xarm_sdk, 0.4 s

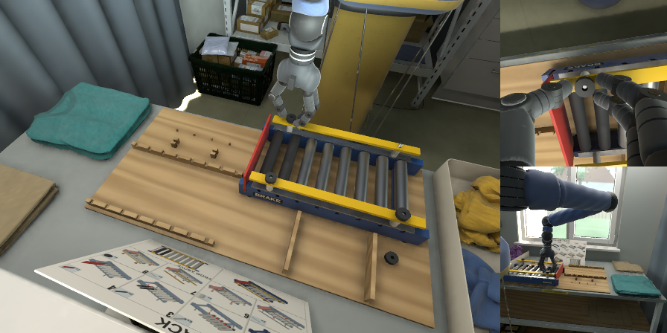R 529 -244 138, 0 0 -100, 28 96 0, 30, tips 0 -27 177, 15 26 178, -15 26 179. Base. Camera 1105 -225 653, -57 -14 -81, -24 97 0
arm.set_servo_cartesian([529.4, -244.1, 138.5, -179.8, -0.2, 164.0])
arm.set_gripper_position(170)
arm.move_thumb(0.0, -27.0, 176.6)
arm.move_index(15.2, 25.7, 178.0)
arm.move_middle(-15.2, 26.1, 178.6)
base.move(0.0, 0.0, 0.0)

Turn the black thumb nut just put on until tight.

arm.set_servo_cartesian([530.7, -243.7, 138.0, -179.9, -0.4, 207.5])
arm.move_thumb(0.0, -26.4, 176.6)
arm.move_index(15.2, 25.3, 178.2)
arm.move_middle(-15.2, 26.2, 178.5)
